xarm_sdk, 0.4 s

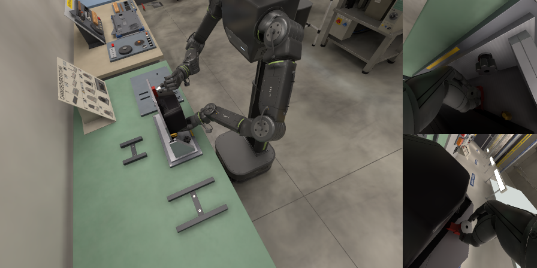R 504 39 1180, 100 0 -1, 0 96 26, 14, tips 14 20 104, 13 55 105, 6 37 55, -8 34 50, -18 33 46. L 502 109 961, 100 0 9, -8 48 87, 13, tips 16 -21 104, 12 -57 105, 6 -37 56, -8 -33 50, -18 -33 45. Base. Camera 522 691 1701, -13 -56 -82, -92 38 -11
right.set_servo_cartesian([504.2, 39.1, 1179.6, 91.7, 74.8, 91.6])
right.set_gripper_position(144)
right.move_thumb(13.6, 19.8, 104.4)
right.move_index(13.2, 55.5, 104.5)
right.move_middle(5.5, 36.5, 55.1)
right.move_ring(-8.2, 33.6, 50.4)
right.move_little(-17.6, 33.1, 45.6)
left.set_servo_cartesian([502.2, 109.4, 960.6, 84.0, 28.6, 87.2])
left.set_gripper_position(137)
left.move_thumb(15.6, -21.4, 104.2)
left.move_index(12.3, -57.1, 104.9)
left.move_middle(5.6, -36.9, 55.7)
left.move_ring(-8.0, -33.5, 49.8)
left.move_little(-17.7, -33.1, 45.2)
base.move(0.0, 0.0, 0.0)

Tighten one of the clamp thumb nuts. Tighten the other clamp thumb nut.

right.set_servo_cartesian([502.1, 38.5, 1176.2, 90.2, 44.5, 90.0])
right.set_gripper_position(6)
right.move_thumb(14.4, 40.5, 98.4)
right.move_index(15.2, 39.9, 99.5)
right.move_middle(5.5, 37.0, 53.6)
right.move_ring(-8.2, 34.2, 48.5)
right.move_little(-17.7, 33.6, 43.7)
left.set_servo_cartesian([501.3, 110.3, 960.5, 85.7, -3.5, 90.0])
left.set_gripper_position(0)
left.move_thumb(13.0, -36.4, 99.8)
left.move_index(14.7, -41.7, 100.5)
left.move_middle(5.6, -37.9, 52.6)
left.move_ring(-8.0, -33.9, 48.0)
left.move_little(-17.7, -33.6, 43.4)
base.move(0.0, 0.1, 0.0)
